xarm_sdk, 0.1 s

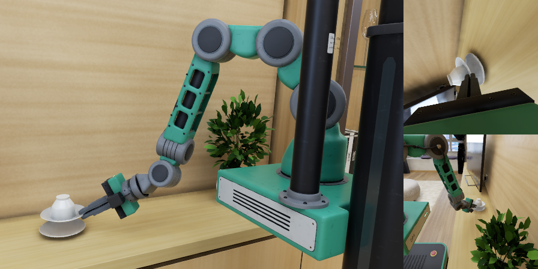R 496 417 64, 53 67 -51, -32 -40 -86, 3. Camera -477 648 481, 84 -52 -18, -51 -86 6
arm.set_servo_cartesian([496.0, 417.2, 63.8, -120.9, -0.1, -38.1])
arm.set_gripper_position(23)

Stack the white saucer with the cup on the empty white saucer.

arm.set_servo_cartesian([497.0, 416.0, 53.4, -122.5, 0.9, -38.1])
arm.set_gripper_position(0)
